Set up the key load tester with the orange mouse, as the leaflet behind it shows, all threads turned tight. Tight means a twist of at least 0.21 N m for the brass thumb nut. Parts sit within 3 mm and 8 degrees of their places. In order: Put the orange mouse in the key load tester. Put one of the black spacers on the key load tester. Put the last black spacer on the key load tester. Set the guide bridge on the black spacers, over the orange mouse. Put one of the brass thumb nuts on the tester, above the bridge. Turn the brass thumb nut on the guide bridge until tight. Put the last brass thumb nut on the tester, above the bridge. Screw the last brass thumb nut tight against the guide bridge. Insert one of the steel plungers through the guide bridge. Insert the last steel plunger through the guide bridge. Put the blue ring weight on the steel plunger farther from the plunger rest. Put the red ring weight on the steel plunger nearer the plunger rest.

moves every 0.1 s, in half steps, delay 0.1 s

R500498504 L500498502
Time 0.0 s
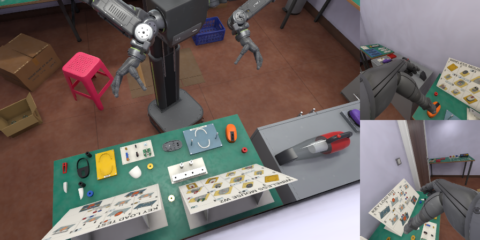C560 R457643362521564426404500472080t513490603i518589604m503590605r489590602l476588586e413594443 L577664416478566428406505534081t513510603i518411604m503411605r489410602l476412586e615626510

hold
Ri501500500r500491501l500498501
Rm501500500r500464495l502480506
Ri502500500m502500500r502446473l505455497
Rr502456456l506448473
Rl504467460
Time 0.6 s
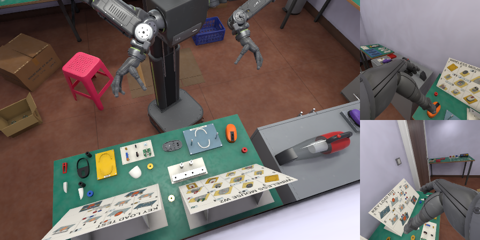C560 R457643362521564426404500472080t513490603i519589604m505590605r490543588l479554589e413594443 L577664416478566428406505534081t513510603i518411604m503411605r489410602l476412586e615626510

Rl502489468 L500500504
Rl500500487
Rr500500498l500500496
R500502502500500498500r500500498
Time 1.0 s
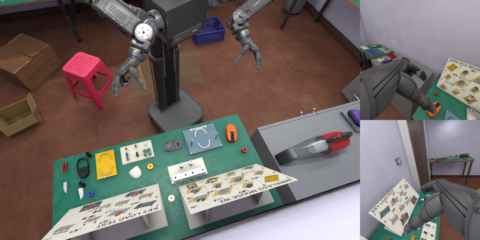C560 R457643362521564426404500472080t513489603i520589604m505590605r491533559l482532552e413594443 L577665416478566428406505534081t513510603i518411604m503411605r489410602l476412586e615626510

R502514502506500490500
R508534502514498478500r500500498
R520556502525498460500e474534478
R536576505535496441500e466548470 L498498502
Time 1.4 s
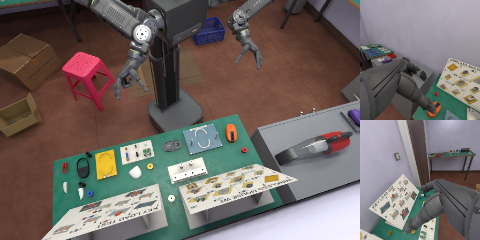C560 R459649362530566432405515472080t513489603i520589604m505590605r491533557l482532551e410598441 L577665416478566428406505534081t513510603i518411604m503411605r489410602l476412586e615626510

R560590509545494423500r500501499e459566461
R586592517551494405500e455586451
R616582522558496389500e457604441
R642560526564498375500e465620431
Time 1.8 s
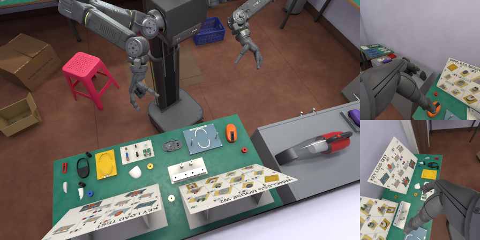C560 R478667365573551456438577487080t513489603i520589604m505590605r491534556l482532551e402612432 L577664416478566428406505534081t513510603i518411604m503411605r489410602l476412586e615626510

R662532524570504363500e479634422
R670498514576510357500
R670470500584518357500
R662456482592526363500
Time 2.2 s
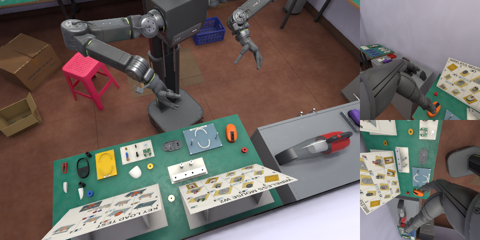C560 R506666367592500462511595528080t513489603i520589604m505590605r491534556l482532551e401637417 L577664416478566428406505534081t513510603i518411604m503411605r489410602l476412586e615626510

R653462464602534375500e573648407
R649482454610540390500e599638413
R651512456617540412500
R660550470621538438500e643606428
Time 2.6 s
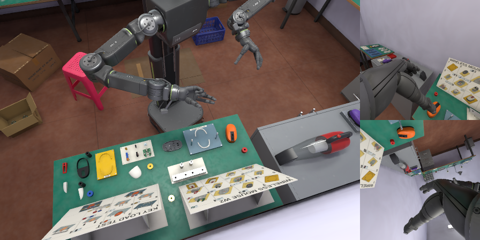C560 R533661358568477431573529562080t513489603i520589604m505590605r491534556l482532551e417663401 L577664416478566428406505534081t513510603i518411604m503411605r489410602l476412586e615626510

R666584498621534464500e657586440
R666616530618530490500e663566454
R653642560612530512500e664548470
R627658580604532528500e654534484
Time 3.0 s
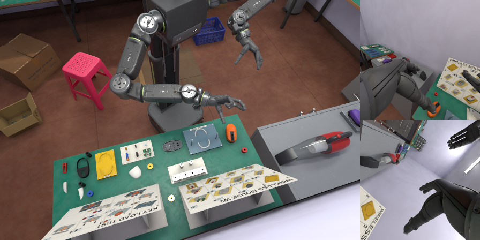C560 R562682359551528419586476545080t513489603i520589604m505590605r491534556l482532551e446676392 L577664416478566428406505534081t513510603i518411604m503411605r489410602l476412586e615626510

R591658591593534539500e636524496
R555646589577534543500e616516504
R527624582561534543500e596510509
R509596570545530539500e578508511
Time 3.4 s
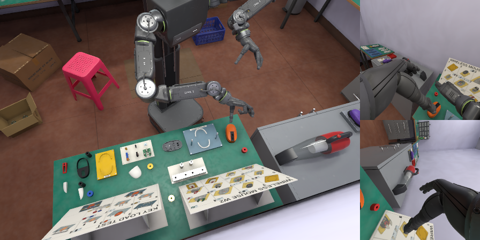C560 R575711375521576438598483513080t513489603i520589604m505590605r491534556l482532551e468680392 L577664416478566428406505534081t513510603i518411604m503411605r489410602l476412586e615625510

R501570558532524532500e560504509
R497546542520516524500e542500507
R496526526512510514500
hold
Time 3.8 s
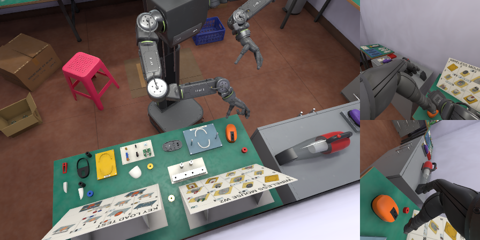C560 R574722384501586450600499499080t513489603i520589604m505590605r491534556l482532551e477681394 L577664416478566428406505534081t513510603i518411604m503411605r489410602l476412586e615626510

hold
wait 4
R496498502
hold
hold
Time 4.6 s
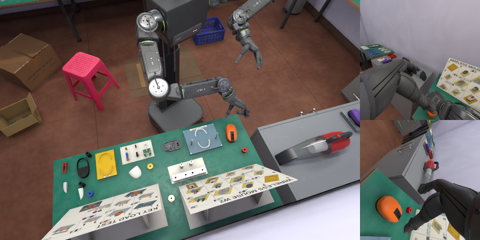C560 R574722384500587450600499499080t513489603i520589604m505590605r491534556l482532551e477681394 L577664416478566428406505534081t513510603i518411604m503411605r489410602l476412586e615626510

hold
R498524496500500502500t500503501i500496501m500497500
R498548492t500504501i500495501m500498500l500501499
R498562488t500518504i500489503m500491501r500500498l501501498
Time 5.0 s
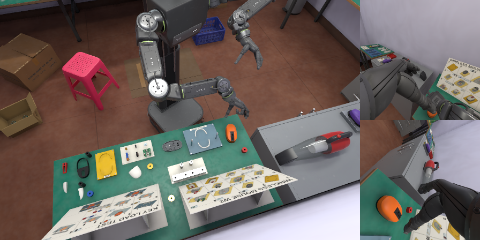C560 R574726383499587451600500498080t513492604i520585605m505588605r491534556l482532550e477682394 L577664416478566428406505534081t513510603i518411604m503411605r489410602l476412586e615626510

R498556490t500502501i500499500m500497500r500500499l501500500
R498536494
Rr500500501l500500501
hold
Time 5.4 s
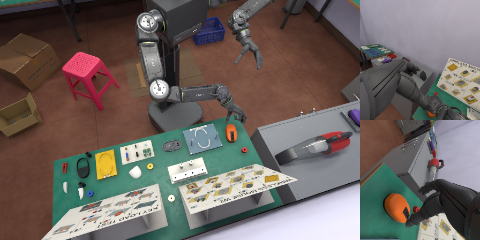C560 R574734382499587450600501499077t513495605i520584605m505584605r491534555l482533550e477686396 L577664416478566428406505534081t513510603i518411604m503411605r489410602l476412586e615626510

hold
R498526496
R498552490
R498568486
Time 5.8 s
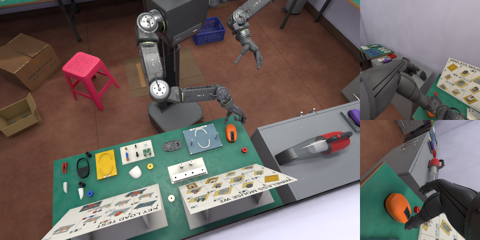C560 R574737381499587450600500498078t513494605i520584605m505585605r491534556l482533550e477687397 L577664416478566428406505534081t513510603i518411604m503411605r489410602l476412586e615626510

R496568484500498498500
R496558482
R496546480
R498530484
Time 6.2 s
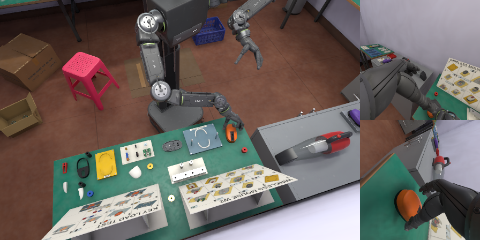C560 R573749378500587451600500499078t513494604i520584605m505585605r491534556l482533550e478692400 L577664416478566428406505534081t513510603i518411604m503411605r489410602l476412586e615626510

R500520490
R500510496
R498504498
hold
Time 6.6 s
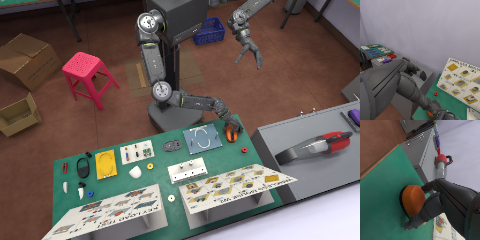C560 R573753376500587451600500499078t513494604i520584605m505585605r491534556l482533550e479692401 L577664416478566428406505534081t513510603i518411604m503411605r489410602l476412586e615626510

hold
hold
R498496502500502500500
R498496502498504500500
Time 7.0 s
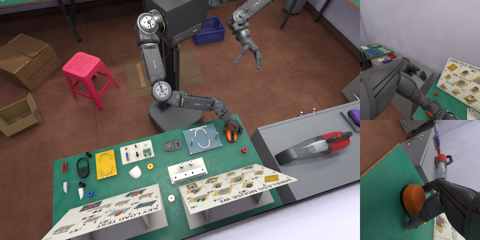C560 R573753376500587451600500499078t513494604i520584605m505585605r491534556l482533550e478692401 L577664416478566428406505534081t513510603i518411604m503411605r489410602l476412586e615626510

R498496502e506494498
Re506492496
R500496500500500500500
hold
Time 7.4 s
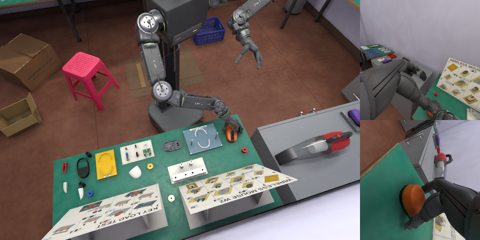C560 R573752376499587450600500498078t513494604i520584605m505585605r491534556l482533550e479692400 L577664416478566428406505534081t513510603i518411604m503411605r489410602l476412586e615626510

R498498502
Rt500503500i500497500m500497500
Rt500505500i500494500m500495500
Rm500495500
Rt500504500i500495500m500495500
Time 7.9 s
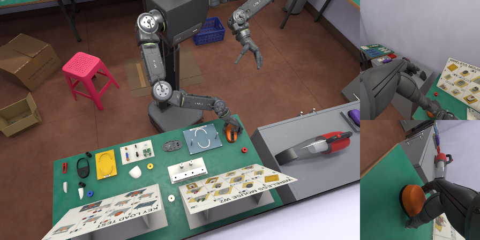C560 R573752376499587450600500498069t513498605i520579605m505580605r491534556l482533550e479691400 L577664416478566428406505534081t513510603i518411604m503411605r489410602l476412586e615626510

Rt500504500i500495500m500495500
Rt500504500i500495500m500495500
Rt500504500i500495500m500495500
Rt500504500i500495500m500495500
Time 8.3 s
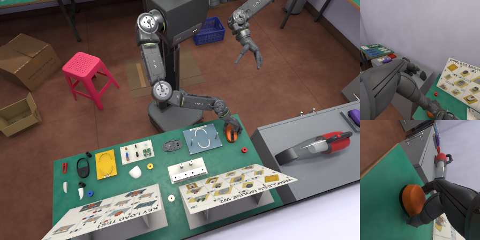C560 R573752376499587450600500498059t513502605i520574605m505575605r491534556l482533550e479691400 L577664416478566428406505534081t513510603i518411604m503411605r489410602l476412586e615626510

Rt500504500i500495500m500495500
Rt500504500i500495500m500495500
Rt500499500i500501500m500495500
Rt500505500i500498500m500498500
Rt500513500i500495500m500496499r500500498l500500498
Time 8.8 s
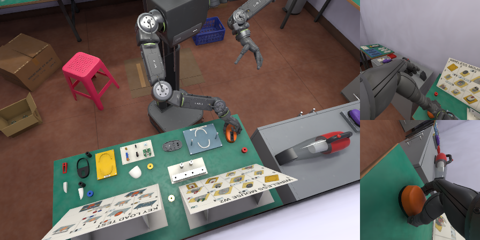C560 R573752376499587450600500498053t513505605i520570605m505570605r491534555l482533549e479691400 L577664416478566428406505534081t513510603i518411604m503411605r489410602l476412586e615626510

Rt501521499i499491500m500493499
R498496502m500492498r500500497l501500498
R490484508500498500500t501520498i499490499m500491498l501500498
R478470516500496500500t501519498r500500498
R456464533500492500500r500500498l500500498
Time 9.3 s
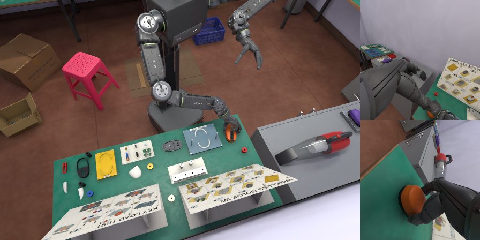C560 R571749377500587450600500499051t513506605i520570605m505570605r492534552l483533547e477691399 L577665416477566428406504534081t513510603i518411604m503411605r489410602l476412586e615626510

R437466547500490500500r500500498l500500498
R417468559500486500500
R405470567500484502500r500500498l500501498
R397470562500482502500
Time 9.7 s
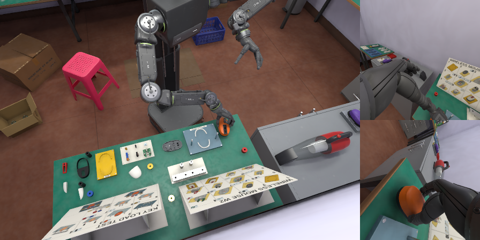C560 R558744386504586450600500507050t513506605i520570605m505569605r492534550l482533545e461689396 L577664416477566428406504534081t513510603i518411604m503411605r489410602l476412586e615626510

R397474546502482502500
R408484493502482500500r500501498l500501499
R423494439502482502500
R437502405500482502500
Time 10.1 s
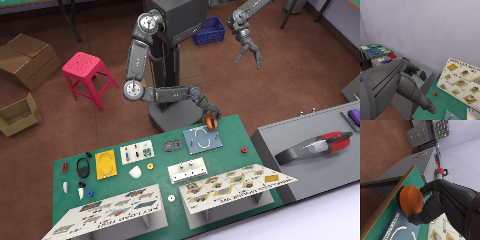C560 R542741387509587451598500519050t513507605i520570605m505569605r492534548l482535544e444682395 L577664416478566428406505534081t513510603i518411604m503411605r489410602l476412586e615626510

R447504399500484500500e462440487
R457510415500488500500e482454488
R467514436500492500500e494466490
R479516462500494500500
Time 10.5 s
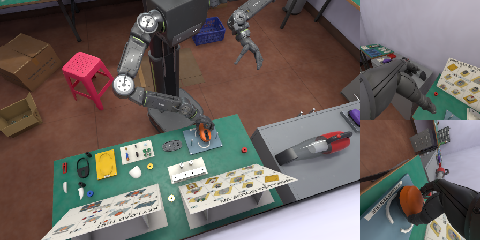C560 R534743371513587452596500527050t513507605i520570605m505569605r492534548l482535543e439673393 L577664416478566428406505534081t513510603i518411604m503411605r489410602l476412586e615626510

R488514482
R496510496
R498506500
hold
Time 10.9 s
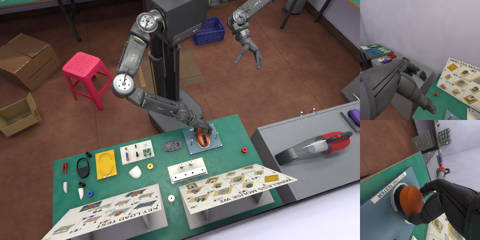C560 R532745368514587453596500528050t513506605i520570605m505569605r492534548l482535543e439673393 L577664416478566428406505534081t513510603i518411604m503411605r489410602l476412586e615626510

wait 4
R500498504
R502498506
hold
R500498504
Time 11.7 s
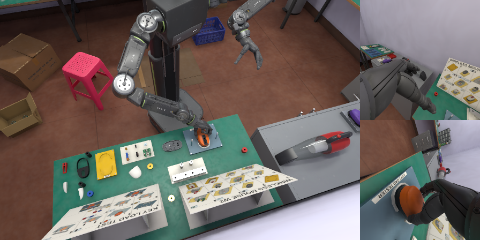C560 R532746368514587453596500528050t513506605i520570605m505569605r492534548l482535543e439673393 L577664416478566428406505534081t513510603i518411604m503411605r489410602l476412586e615626510

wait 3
R500498502502500496500
R500498504502500492500
R500498504502500492500
R500496504502500492500
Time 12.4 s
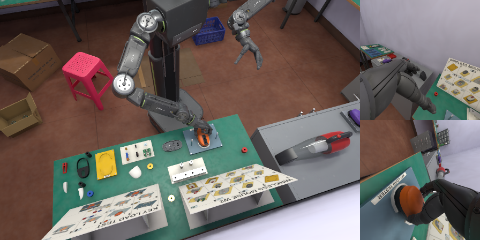C560 R532746368516587453596497528050t513506605i520570605m505569605r492534548l482535543e438673393 L577664416478566428406505534081t513510603i518411604m503411605r489410602l476412586e615626510

R500496502502502492500
R500500502502502492500
R500506504
R500510504
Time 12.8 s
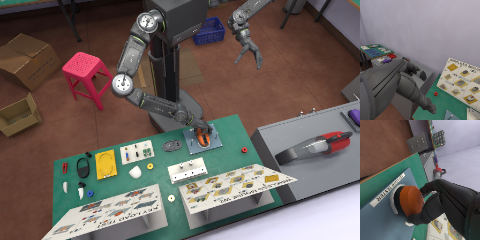C560 R533746368520587455596492527050t513506605i520570605m505569605r492534548l482535543e437674394 L577664416478566428406505534081t513510603i518411604m503411605r489410602l476412586e615626510

R500510504
R500508502
R500498502
hold
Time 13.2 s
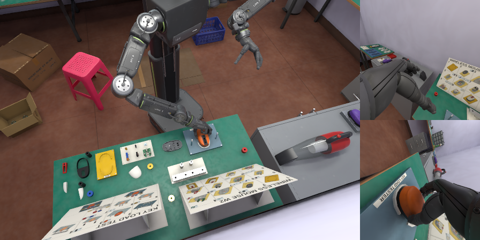C560 R532747369521587454596492527050t513506605i520569605m505569605r492534548l482535543e438675394 L577664416478566428406505534081t513510603i518411604m503411605r489410602l476412586e615626510

hold
Rt500519498m500493499r500501499l500500499
hold
hold
R500496504
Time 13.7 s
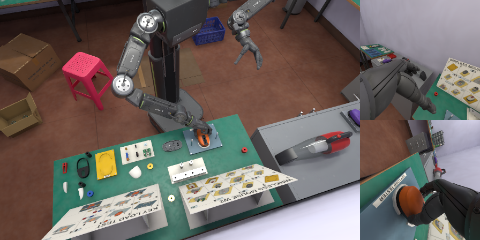C560 R533747369520587455596492527050t512506605i520569605m505569605r492535547l482535543e437675394 L577664416478566428406505534081t513510603i518411604m503411605r489410602l476412586e615626510

R500494502
R500492502
hold
hold
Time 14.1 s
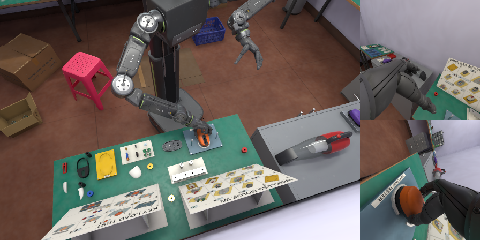C560 R533746369520587455596492527050t512506605i520569605m505569605r492535547l482535543e437674394 L577664416478566428406505534081t513510603i518411604m503411605r489410602l476412586e615626510

R500496504
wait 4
R498498502498502500500
hold
R496498502496504500500
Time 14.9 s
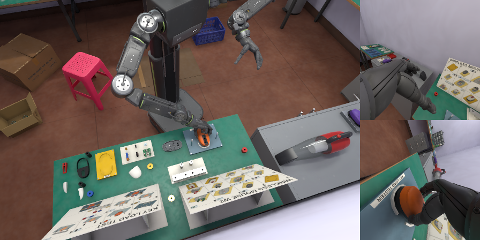C560 R533746368520586454596492527050t512506605i520569605m505569605r492535547l482535543e437675394 L577664416478566428406505534081t513510603i518411604m503411605r489410602l476412586e615626510

R498500504
R498504504t502518498m500493499r500501500
R500506504
R500506502
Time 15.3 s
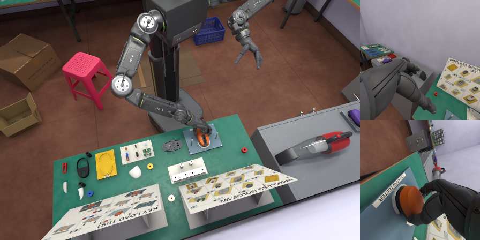C560 R532746369519586452596492526050t512506605i520570605m505569605r492536547l482535543e436677395 L577664416478566428406505534081t513510603i518411604m503411605r489410602l476412586e615626510

R500504502
hold
hold
hold
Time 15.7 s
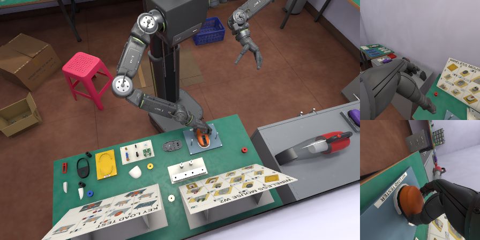C560 R532747369519586452596492526050t513506604i520570605m505569605r492536547l482535543e437677395 L577664416478566428406505534081t513510603i518411604m503411605r489410602l476412586e615626510

Rt501514499i500493499m500494499
R500496502t500505500i500498500m500498500
Rt500499500i500501500m500501500
Rt500499500m500501500
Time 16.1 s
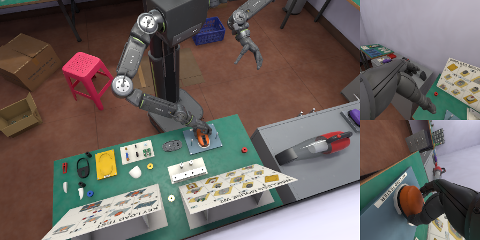C560 R532747368519586452596492526053t513505604i520571605m505570605r492536547l482535543e437677395 L577664416478566428406505534081t513510603i518411604m503411605r489410602l476412586e615626510

Rt500498500i500502500m500502500
Rt500498500i500502500m500503500
Rt500495500i500506500m500507500r500499501l500500501
Rt500490500i500511500m500511500
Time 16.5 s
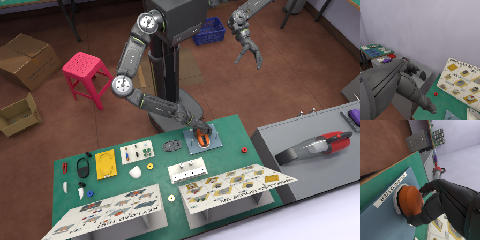C560 R532747368519586452596492526059t513502605i520574605m505574605r492536547l481535543e437677395 L577664416478566428406505534081t513510603i518411604m503411605r489410602l476412586e615626510

Ri500511500m500511500r500498505l500499503
Rr500499504l501498504
R500498504l501499505
R496484512r500500502l500500503
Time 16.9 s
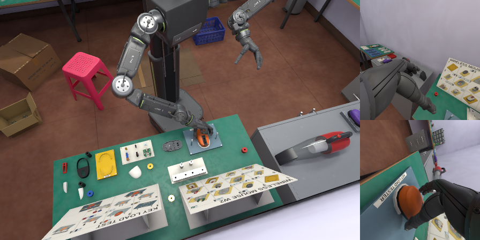C560 R532747369519586452596492526078t513494604i520585605m505584605r492534552l482533548e437677395 L577664416478566428406505534081t513510603i518411604m503411605r489410602l476412586e615626510

R490466520l500500502
R476454516504508500500r500500502
R462450507508520500500l500500501
R450454493512530500500r500500502
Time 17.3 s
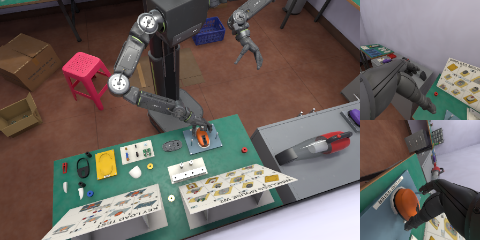C560 R527739371516587454598492518078t513494604i520585605m505584605r492534554l482533549e431674396 L577664416478566428406505534081t513510603i518411604m503411605r489410602l476412586e615626510

R444462481516534500500
R442470475518536502500l501500501
R442474473518538502500r500500501
R444474471516538502500
